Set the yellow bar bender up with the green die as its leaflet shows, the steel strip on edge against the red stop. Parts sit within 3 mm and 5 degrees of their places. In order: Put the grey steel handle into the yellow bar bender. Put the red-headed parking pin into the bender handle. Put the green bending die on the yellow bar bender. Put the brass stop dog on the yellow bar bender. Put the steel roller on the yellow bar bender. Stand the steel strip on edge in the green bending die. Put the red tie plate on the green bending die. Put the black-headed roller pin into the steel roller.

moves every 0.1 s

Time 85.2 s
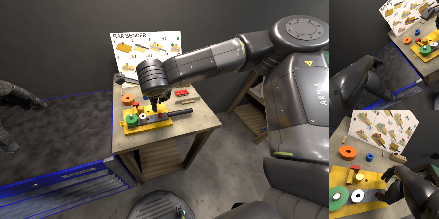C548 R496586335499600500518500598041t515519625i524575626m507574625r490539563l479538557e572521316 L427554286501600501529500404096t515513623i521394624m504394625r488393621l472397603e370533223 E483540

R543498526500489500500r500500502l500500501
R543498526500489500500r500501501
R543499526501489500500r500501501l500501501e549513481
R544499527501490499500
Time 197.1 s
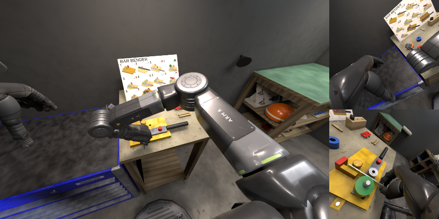C544 R478617321504600506595495530000t515539624i523553626m506553625r490540561l479540556e524550323 L424555295501600501529500404096t515513623i521394624m504394625r488393621l472397603e371547241 E483540

R500499502r500500497l500500498
R500499504
R499499506r500501497l500501498
R499498506
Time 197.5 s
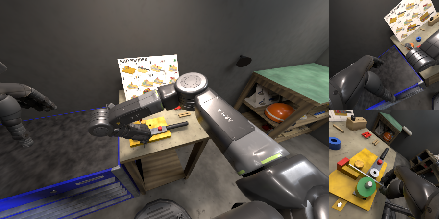C544 R477617322504600506595495530000t515539624i523553625m506553625r490540559l479540553e524550323 L424555295501600501529500404096t515513623i521394624m504394625r488393621l472397603e371547241 E483540

R500499504
R500499503r499501499l500501498
hold
hold
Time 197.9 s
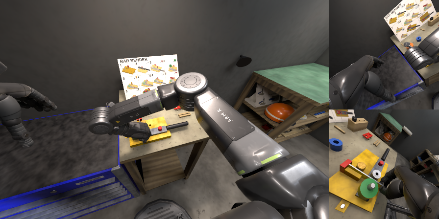C544 R477617324504600506595495530000t515539624i523553625m506553625r490542556l478542551e524550322 L424555295501600501529500404096t515513623i521394624m504394625r488393621l472397603e371547241 E483540

Rr500502499
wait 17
R501498499t501508498i499495498m500496498
Rt500503499i500498499m500498499
R501497500t500500499i500501500m500501500
